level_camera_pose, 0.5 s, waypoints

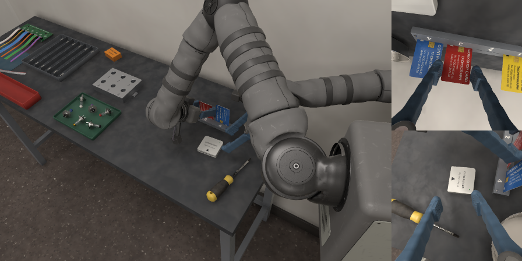R 46 789 624, -56 82 12, 21 1 98, 56. L -33 793 770, 44 63 64, -83 1 55, 53. Camera 868, -6 76 64, 100 8 0
R512697406444582512521501598056 L492698442544563564417501555053

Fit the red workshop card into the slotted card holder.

L492698442544563564417501555068
